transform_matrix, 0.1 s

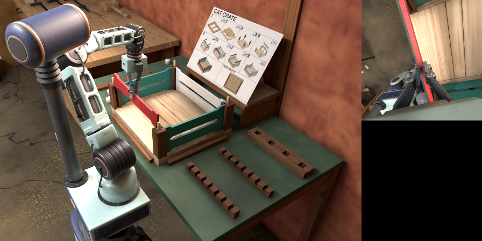R 296 386 237, -10 0 -100, 100 0 -10, 10. Base. Camera -230 -784 1001, 45 68 -58, 83 -55 0
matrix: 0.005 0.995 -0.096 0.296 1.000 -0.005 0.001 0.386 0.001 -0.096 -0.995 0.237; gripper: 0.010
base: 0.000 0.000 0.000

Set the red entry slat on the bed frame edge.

matrix: 0.005 0.999 -0.031 0.292 1.000 -0.005 0.000 0.386 0.000 -0.031 -1.000 0.230; gripper: 0.000
